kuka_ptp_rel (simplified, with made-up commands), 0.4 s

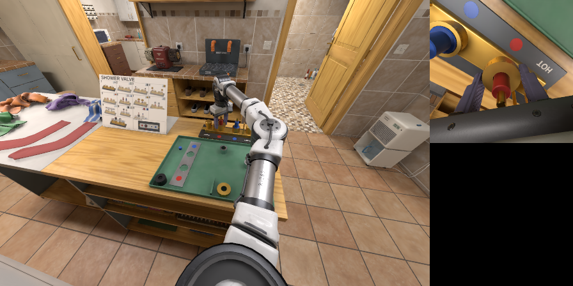R joints 13 100 -93 52 -81 93 168, 897 154 928, 1 0 -100, -78 62 -1, 52. Torso joints 581. Base. Camera 251 21 1380, 72 19 -67, 25 -97 0

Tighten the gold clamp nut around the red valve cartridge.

PTP_REL {A1 0.27, A2 -0.02, A3 0.12, A4 0.41, A5 0.01, A6 -0.26, A7 0.29}
GRIP(67.2)
